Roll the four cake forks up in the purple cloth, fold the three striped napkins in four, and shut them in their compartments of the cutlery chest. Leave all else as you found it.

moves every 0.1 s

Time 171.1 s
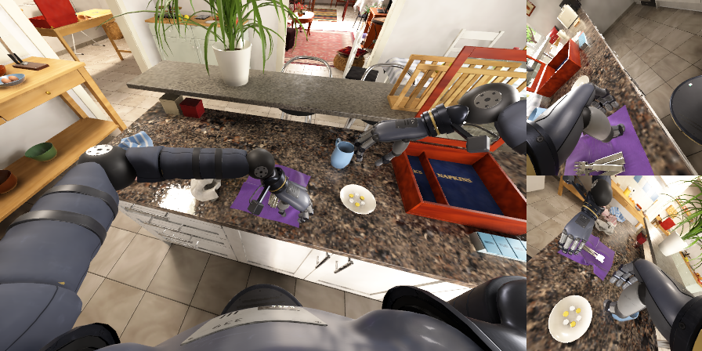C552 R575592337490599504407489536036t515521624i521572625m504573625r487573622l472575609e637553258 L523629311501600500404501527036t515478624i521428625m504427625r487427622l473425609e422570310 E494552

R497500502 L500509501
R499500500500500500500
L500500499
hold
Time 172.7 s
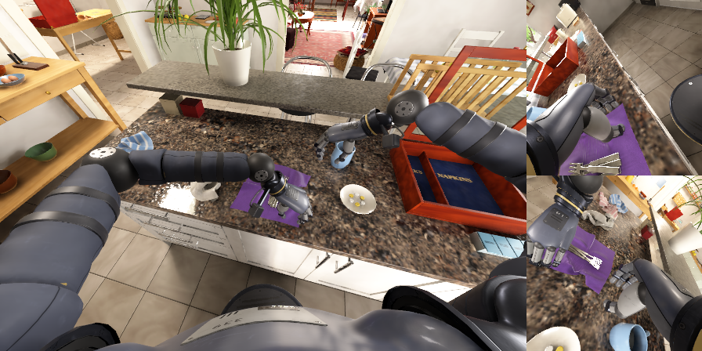C552 R552603349497600501409497540036t515521624i521572625m504572625r487573622l472575609e629559281 L523631311501600500404501527036t515478624i521428625m504427625r487427622l473425609e423571310 E494552

R474515512500501498500e486502524
R476517510500501498500e486506521
R480521508e488511516
R484525505e490510512
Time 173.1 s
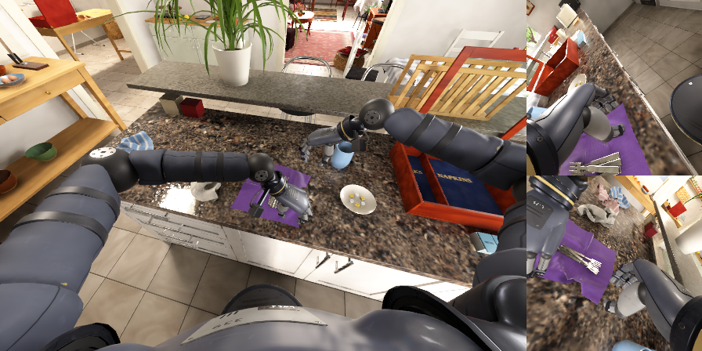C552 R542612354499600500409499541036t515521624i521572625m504572625r487573622l472575609e623562290 L523632311501600500404501527036t515478624i521428625m504427625r487427622l473425609e423571310 E494552

R488529503e493509508
R491530503
R494530502
R497530500
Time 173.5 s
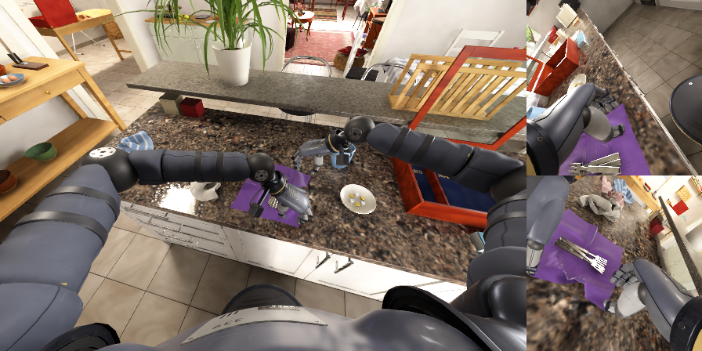C552 R539625355499600500409499541036t515521624i521572625m504572625r487573622l472575609e620566293 L523631311501600500404501527036t515478624i521428625m504427625r487427622l473425609e423571310 E494552

R499525500
R500518499
R501509499
hold
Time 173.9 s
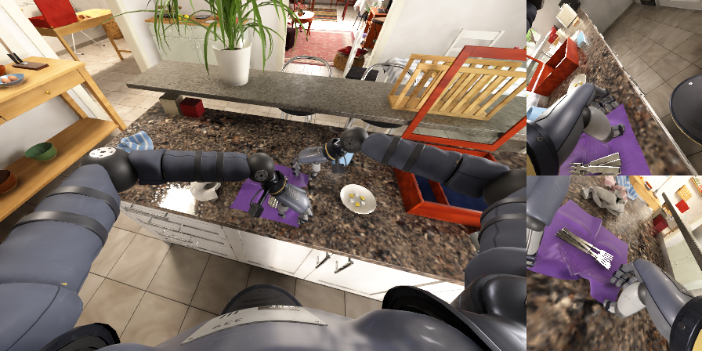C552 R539631355499600500409499541036t515521624i521572625m504572625r487573622l472575609e619569293 L523631311501600500404501527036t515478624i521428625m504427625r487427622l473425609e423571310 E494552

R500500500
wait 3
R499501500 L499501501
R498502500 L499502501
R498503500 L499503501499500500500
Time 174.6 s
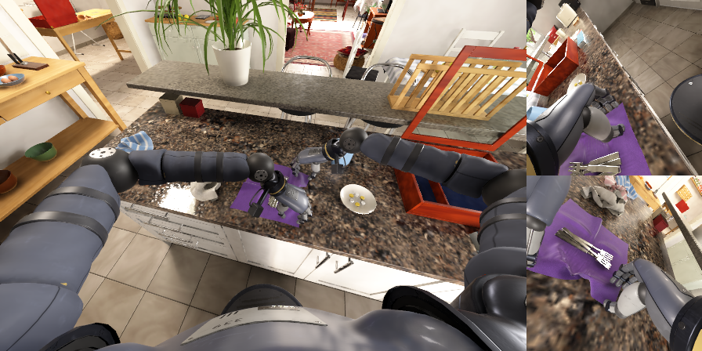C552 R538632355499600501409499541036t515521624i521572625m504572625r487573622l472575609e619570293 L523632312501600500404501527036t515478624i521428625m504427625r487427622l473425609e422571310 E494552

R498503500 L499503501
R498502500 L499503501
R499502500 L499503501
R499501500 L499502501
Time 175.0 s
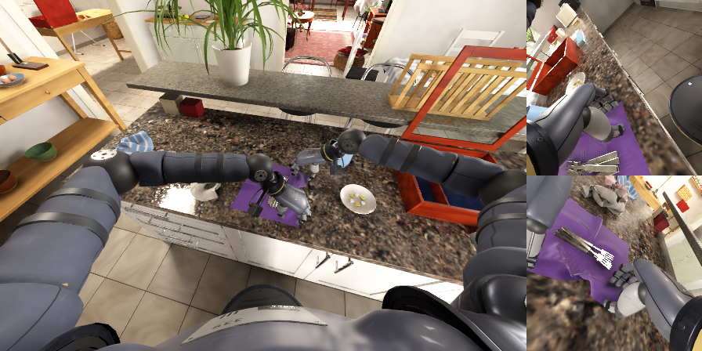C552 R538633355499600501409499541036t515521624i521572625m504572625r487573622l472575609e618570294 L523633312501600499404501527036t515478624i521428625m504427625r487427622l473425609e422572310 E494552

hold
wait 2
R500501499 L500501500
R500503499 L500502500
R500504500 L500502500
